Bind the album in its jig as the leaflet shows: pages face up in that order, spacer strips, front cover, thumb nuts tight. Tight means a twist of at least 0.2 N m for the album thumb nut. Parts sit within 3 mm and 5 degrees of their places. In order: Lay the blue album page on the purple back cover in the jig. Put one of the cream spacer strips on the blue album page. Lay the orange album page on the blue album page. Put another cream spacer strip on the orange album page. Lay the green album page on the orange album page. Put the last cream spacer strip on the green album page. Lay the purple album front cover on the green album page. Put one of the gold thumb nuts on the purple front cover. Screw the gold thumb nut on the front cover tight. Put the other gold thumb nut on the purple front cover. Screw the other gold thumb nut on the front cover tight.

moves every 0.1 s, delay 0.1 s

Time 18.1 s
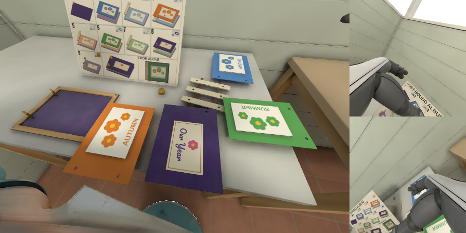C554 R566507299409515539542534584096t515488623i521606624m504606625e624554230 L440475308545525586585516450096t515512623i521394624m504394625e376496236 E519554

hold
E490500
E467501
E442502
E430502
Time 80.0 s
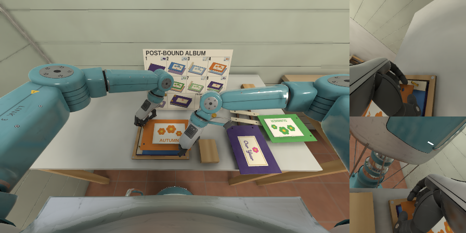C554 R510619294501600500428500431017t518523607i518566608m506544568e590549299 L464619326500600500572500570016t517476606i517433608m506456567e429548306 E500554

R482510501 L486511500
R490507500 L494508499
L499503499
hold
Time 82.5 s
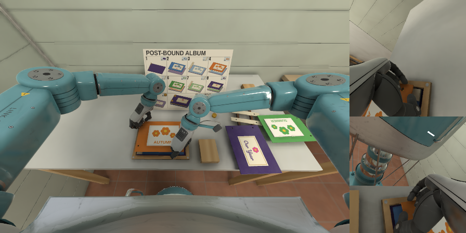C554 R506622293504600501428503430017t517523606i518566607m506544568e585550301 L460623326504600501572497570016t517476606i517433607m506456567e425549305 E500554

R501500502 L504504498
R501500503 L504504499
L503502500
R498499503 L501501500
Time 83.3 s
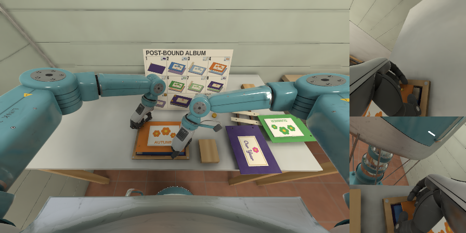C554 R506623294504600501428503430017t517523606i518566608m506544568e585551301 L460624327504600501572497570016t518476606i517433607m506456567e425550305 E500554

R498500500 L501501497
R499501501 L502502498
R500502502 L503503499
L503502499
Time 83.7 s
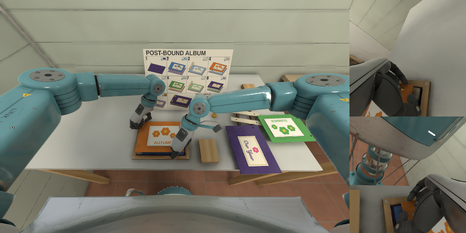C554 R506623293504600501428503430017t517523606i518566608m506544568e585551301 L460624326504600501572497570016t518476606i517433608m506456567e425550305 E500554

hold
hold
hold
R499502502 L502502499
R499504502 L502504499
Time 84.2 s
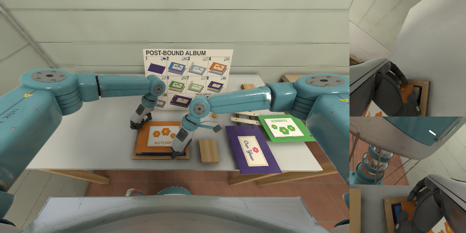C554 R506623294504600501428503430017t517523606i518566608m506544568e585551301 L460625326504600501572497570016t518476606i517433608m506456567e425550305 E500554

R499506501 L502505498500500501500
R499506501 L502505498
R499506502501500501500 L502505498
R500505502 L502506498501500500500
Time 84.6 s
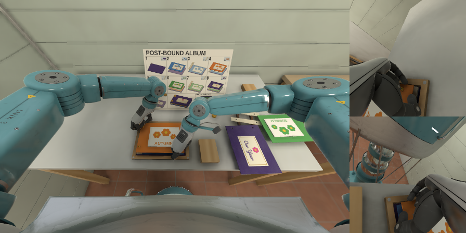C554 R506626294504600501428503430017t517523607i518565607m506544568e585552301 L460626326503600501572498570016t518476607i517434607m506456567e426551305 E500554

R500505502 L502506498
R500506502500499501500 L503506499500499500500
R499505501 L503506499
R499498501500500500500 L501500500
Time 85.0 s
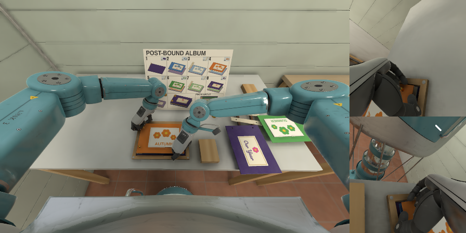C554 R506628294502600501429502430016t517523606i518565607m506544568e585554301 L460627326502600501571498570016t517476607i517434607m506456566e427552305 E500554

L501500499500501499500
hold
hold
hold
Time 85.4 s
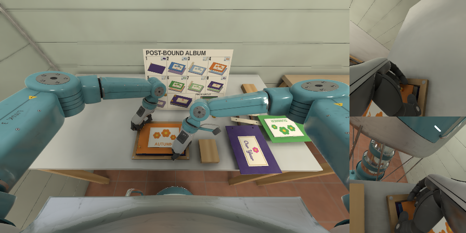C554 R506628293502600501429502430016t517523606i518565607m506544568e585554300 L460627326503600501571497570016t517476606i517434607m506456567e426552304 E500554

hold
R499499502 L503500499
R499498502
R499499502
L503501498
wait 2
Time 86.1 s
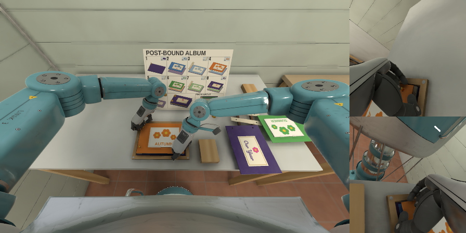C554 R506627294503600501429502430016t517523606i518565607m506544568e585554300 L460627326503600501571497570016t517476606i517434607m506456567e427552304 E500554

R499500502 L503502498500500500500
R499501502501500500500 L504504498
R499502503 L506506497500499500500
L506507497
R499498501 L501499500
R499498501i500499501 L501499500500501499500
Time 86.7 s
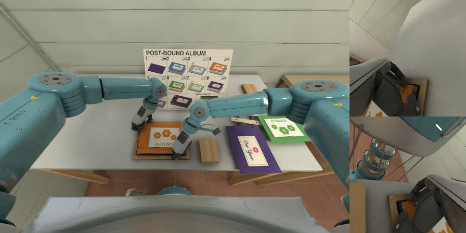C554 R507628294503600501429503430016t517523606i518565607m506544568e585555300 L460627326502600501571498571016t517476607i517434607m506456565e427552305 E500554

R499499501500500500500
hold
R499499501
hold
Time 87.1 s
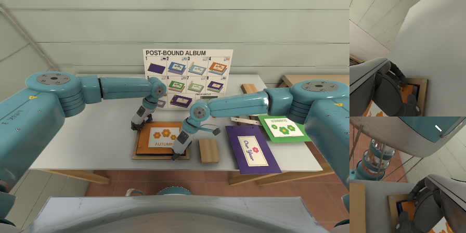C554 R506628293503600501429503430016t517523606i518565608m506544568e585554300 L460627326503600501571497570016t517476606i517434608m506456567e426552304 E500554

R499499502 L502500498
R499498502 L502499498
hold
R499499501 L502500498
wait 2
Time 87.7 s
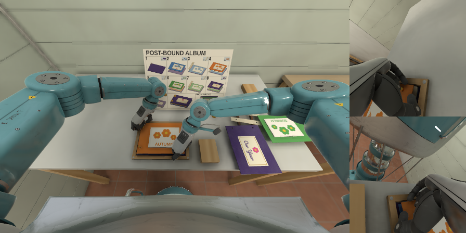C554 R506628293503600501429502430016t517523606i518565608m506544568e585554300 L460627326503600502571497570016t517476606i517434608m506456567e426552304 E500554

L501501498
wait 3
R498500502 L502502498
R498501502 L503504498
R498501503501500501500 L504505497500500501500
R498501503501499501500 L505506497
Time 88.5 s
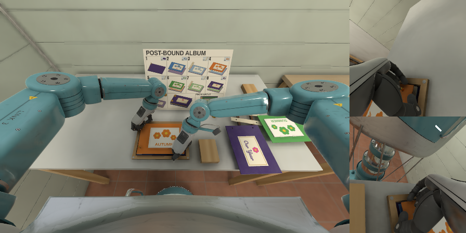C554 R506628294502600501429502430016t517523606i518565608m506544568e585555300 L460627326502600502571497570016t518476606i517434608m506456566e427552305 E500554

R499498501500500500500 L501499500500500499500
hold
Rt499502499i499499499 L501500499
hold
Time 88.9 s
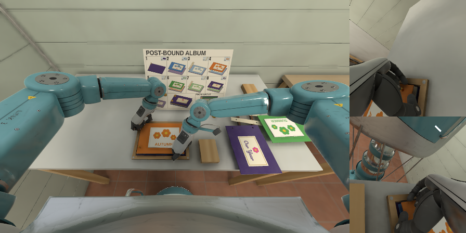C554 R506628293502600501429502430016t517523606i518565608m506544568e586554300 L460627326503600502571497570016t517476606i517434608m506456567e426552304 E500554

R500500501
hold
R499499502 L502500498
R499498502 L502499498
hold
R499499501 L502500498499500500500
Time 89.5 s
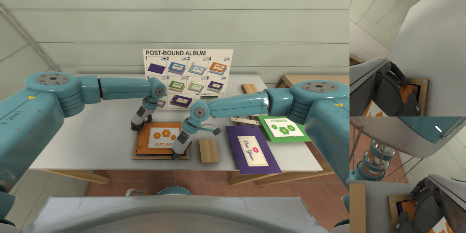C554 R506628293502600501429502430016t517524606i517566608m506544568e586554300 L460627326503600502571497570016t517476606i517434607m506456567e426552304 E500554

L502501498
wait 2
Rt500501499 Lt500499499
R500499501i500499500 L501500499t500499500i500501500
R503499499t500499500i500501500 L498500500t500501500i500499500
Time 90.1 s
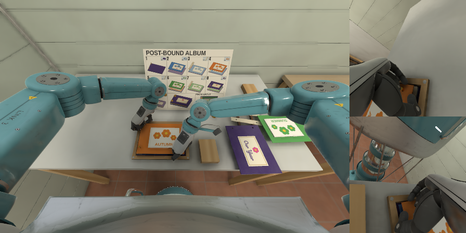C554 R506628293502600501429502430016t517524606i517565608m506544568e586554300 L460627326503600501571497570016t517476606i517434607m506456567e426552304 E500554

R505498497t500498500i500502500 L496499502t500502500i500498500
R507491495t500497500i500503500 L493492504t500503500i500497500
R507482495t499496500i499507500m500500503 L492484506t500503500i500496500
R505477496t500499500m500500504 L494479504t499507501i499491500m500500504
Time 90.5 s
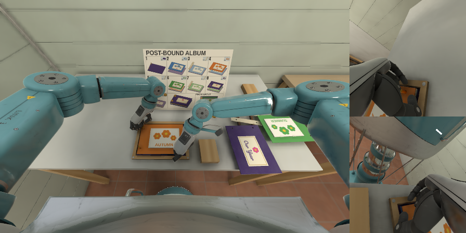C554 R508626292502600501429502430019t517522606i517567608m506544568e588553299 L459625327503600501571497570018t517478606i517432608m506456567e425551304 E500554

R503478498m500500505 L497479502t499505500m500500505e496483502
R501486499 L499487501m500500506
Rm500500502 L500495501
hold
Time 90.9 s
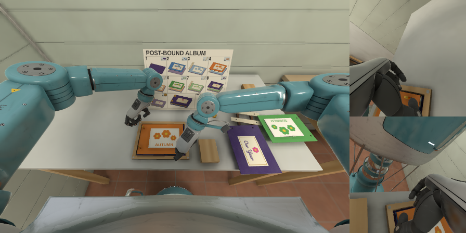C554 R510617291502600501429503430023t516521606i516573608m506543573e591549299 L457618328503600501571497570028t517483607i516423608m506456572e423546305 E500554

Rm500500501 Lm500500501
L500499500
R500495500e503508495 L500495500e497506496
R500486500501500500500e505514488 L500486500501500500500e496509492
R500478500e504513484 L500478499e497505490
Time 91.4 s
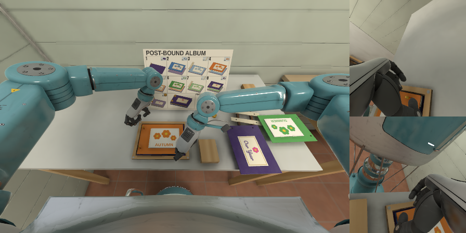C554 R510617291502600501429502430023t517521606i516573608m506543574e592553297 L457617328503600501571497570028t517483607i516423608m506456574e422549304 E500554

R500474499e501508484 L500474499e500497491
R500475500e499503486 L500476500e502489493
R500479501e497498488 L500480500e503483495
R500481500e496497489 L500481500e504480496
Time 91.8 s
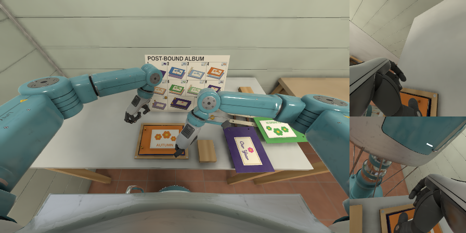C554 R510615294502600502429503430023t517521606i516573608m506543574e592563295 L457615331503600502571497570028t517483607i516423608m506456574e422555304 E500554

R500485500e495499488 L500484500e505480496
R500492500e495505488 L500491500e505486497
R500498500e496507493 L500499500
hold
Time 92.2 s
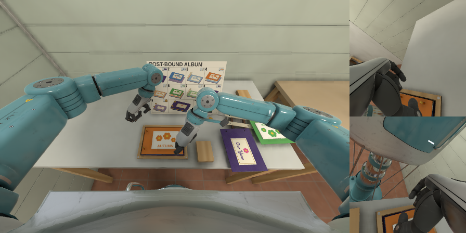C554 R510618296502600502429503430023t517521606i516573608m506543574e590572292 L457618334503600502571497570028t517483607i516423608m506456574e424556305 E500554

hold
hold
R509500505501507501500
R519502513502514502500 L500499500
